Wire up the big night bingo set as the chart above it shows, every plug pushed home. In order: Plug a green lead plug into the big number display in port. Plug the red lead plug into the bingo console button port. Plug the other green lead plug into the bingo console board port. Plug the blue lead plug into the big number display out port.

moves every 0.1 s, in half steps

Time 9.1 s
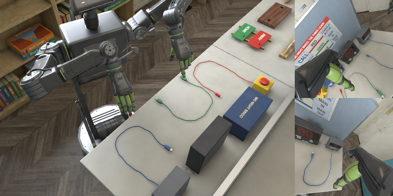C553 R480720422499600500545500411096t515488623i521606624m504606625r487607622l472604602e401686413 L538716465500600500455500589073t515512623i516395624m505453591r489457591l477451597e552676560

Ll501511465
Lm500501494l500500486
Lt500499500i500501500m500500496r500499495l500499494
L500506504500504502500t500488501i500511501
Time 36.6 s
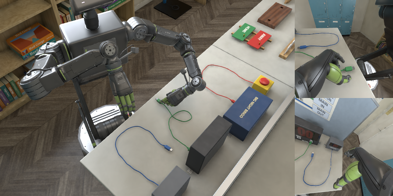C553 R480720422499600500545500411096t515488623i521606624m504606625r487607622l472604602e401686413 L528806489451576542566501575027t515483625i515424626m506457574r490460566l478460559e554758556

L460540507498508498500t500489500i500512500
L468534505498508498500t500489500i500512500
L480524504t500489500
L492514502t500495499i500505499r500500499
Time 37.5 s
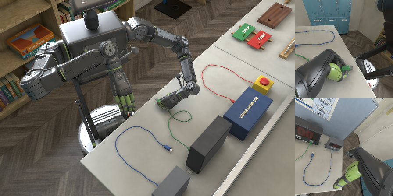C553 R480720422499600500545500411096t515488623i521606624m504606625r487607622l472604602e401686413 L523813490454577544569501572004t515468624i516440625m506456572r490459564l479460557e551762556

Lm500500497r500500497l500500498
Lt501487496m500500497r500500497l500500498
Lm500500497l500500498
Lm500500497r500500497l501499498
hold
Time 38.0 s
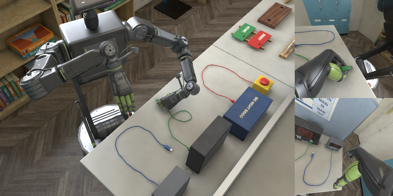C553 R480720422499600500545500411096t515488623i521606624m504606625r487607622l472604602e401686413 L523813490454577544569501572004t515467624i516440625m506456567r490460560l479460554e551762556

L498496502m500500497r500499497l500499498
L498486500
L500474500500498500500m500500497r500499498l500500498
L504464498500494500500
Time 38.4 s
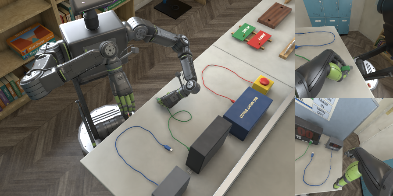C553 R480720422499600500545500411096t515488623i521606624m504606625r487607622l472604602e401686413 L523810490453577543569501573004t515467624i516440625m506456564r490459557l479459552e552761556

L510458498500486500500m500499498r500499499l500499499
L524458495500468500500
L538464495500450500500
L546470495500440500500r499499499
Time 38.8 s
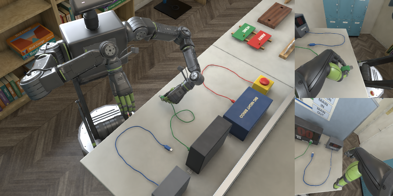C553 R480720422499600500545500411096t515488623i521606624m504606625r487607622l472604602e401686413 L530802488443577528545501589005t515467624i516440625m506455563r490458557l478458551e554753564

L550474495500436500500
L548484493500436500500
L546492491500436500500
L546496493500436500500
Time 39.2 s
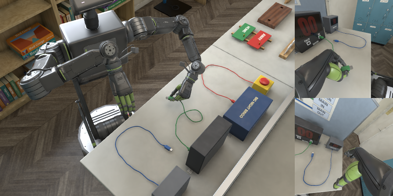C553 R480720422499600500545500411096t515488623i521606624m504606625r487607622l472604602e401686413 L541799485437577498498501600005t515467624i516440625m506455563r490457556l478458551e551743577

L546498495500436500500
L546498493500436500500
L544498493502436500500
L542498491502436500500e465510531
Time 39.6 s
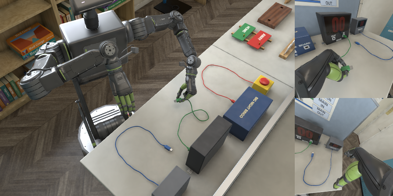C553 R480720422499600500545500411096t515488623i521606624m504606625r487607622l472604602e401686412 L551799483445577469451500587005t515467624i516440625m506455563r490457556l478458551e543743587

L540498491500436500500e451540525
L540496489498436500500e442562517
L540496489498438500500e432586500
L540498487500438500500e422608480
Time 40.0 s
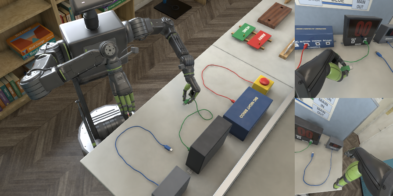C553 R480720422499600500545500411096t515488623i521606624m504606625r487607622l472604602e401686413 L560799480462577448420500559005t515467624i516440625m506455563r490457556l478458551e530756590

L542498485500436500500
L544496485500434500500
L544496485502434498500
L544496485502436498500
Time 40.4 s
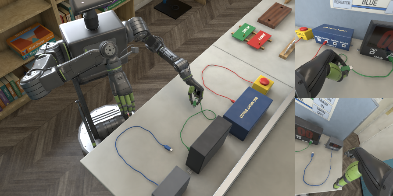C553 R480720422499600500545500411096t515488623i521606624m504606625r487607622l472604602e401686413 L571799477491577436401500514005t515467624i516440625m506455563r490457556l478458551e514780577

L544498485500436500500e455572393
L544498483500434500500e465558385
L544500483502434498500e475544379
L546504483502436498500e487530380
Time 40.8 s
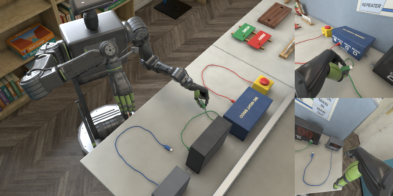C553 R480720422499600500545500411096t515488623i521606624m504606625r487607622l472604602e401686413 L582799474522576439406499465005t515467624i516440625m506455563r490457556l478458551e506793552

L550512481502440500500e514512398
L550518481502444500500e526500411
L548520483502452498500e530494425
L540516481500470498500e529490443
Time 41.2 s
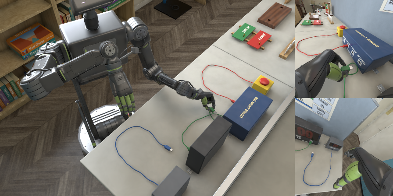C553 R480721422499600500545500411096t515488623i521606624m504606625r487607622l472604602e401686413 L595804469546577455431500428005t515467624i516440625m506455563r490457556l478458551e510794532

L534508479500486500500e527490461
L526504481
L518502486t502487497
L508498492
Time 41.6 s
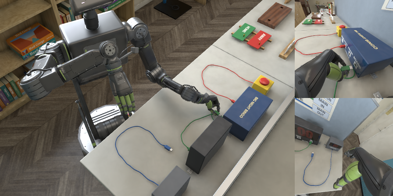C553 R480720422499600500545500411096t515488623i521606624m504606625r487607622l472604602e401686413 L600805466548577457433500425005t515467624i516440625m506455563r490457556l478458551e515792525

hold
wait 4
L498498502
hold
hold
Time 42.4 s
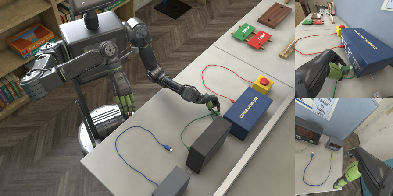C553 R480720422499600500545500411096t515488623i521606624m504606625r487607622l472604602e401686413 L600805466548577457433500426005t516467624i516440625m506455563r490457556l478458551e515792525

L506500500504492500500
L514502498508484502500
L514502492506488502500
L512498490
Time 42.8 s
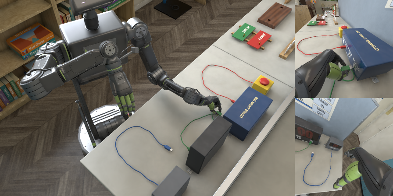C553 R480720422499600500545500411096t515488623i521606624m504606625r487607622l472604602e401686413 L603806465550579464439502421005t516467624i516440625m506455563r490457556l478458551e517790520

L510496490
L510494492
L506496496
hold
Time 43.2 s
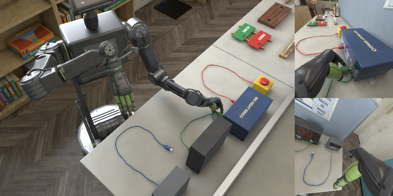C553 R480720422499600500545500411096t515488623i521606624m504606625r487607622l472604602e401686413 L605806463550579464439502421005t515467624i516440625m506455563r490457556l478458551e518789518

hold
hold
L500500498492500490500t504478491i504522491m500500501r500500501
L498502496482500482500t506466484i507533483
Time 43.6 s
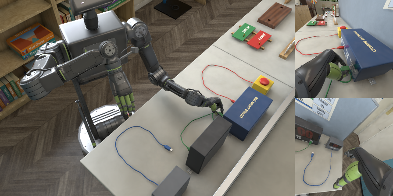C553 R480720422499600500545500411096t515488623i521606624m504606625r487607622l472604602e401686413 L605806463552577462439502421004t514467624i516440625m506455563r490457556l478458551e518790518

L498502492480502480500t506465482i507535481
L502500486482502480500t507465482i508536480m500500499r500500499
L506498480486500484500t507466483
L507498478490500490500t505465482
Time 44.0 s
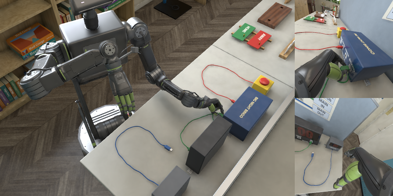C553 R480720422499600500545500411096t515488623i521606624m504606625r487607622l472604602e401686413 L606806462561565455440501420002t514465623i515439625m506455563r490457556l478458551e514792522

L509494474t505466483i507536481
L511496472t506468484i507536482
L511496476
Lt508471486i507537482
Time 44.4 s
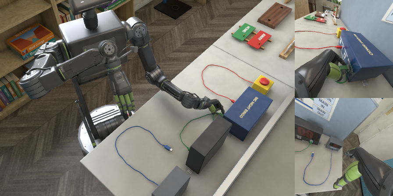C553 R480720423499600499545500411096t515488623i521606624m504606625r487607622l472604602e401686413 L606806461563563454441500419001t510462622i515436626m506455563r490457556l478458551e514791520

hold
Lt509473488i507536483
L508498482r500499500
L504498492t508481493i505528489m500500502r500500502l500501501
L502498502t506497499i502512496m500501507r500501504l501501502e504502518
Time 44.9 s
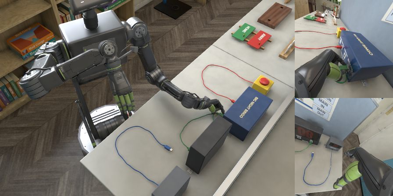C553 R480720422499600499545500411096t515488623i521606624m504606625r487607622l472604602e401686413 L606806461563563454441500420001t510462622i515436626m506455563r490457557l478458551e514791521

L502498502498504498500t505508502i500499499m500500507r500502508l501502507
L500498504498504498500t505509502i500498500m500501509l501502506
L479504525496512496500t504509502i500497500l500501505
L459508543496518492500t501505501r500500502
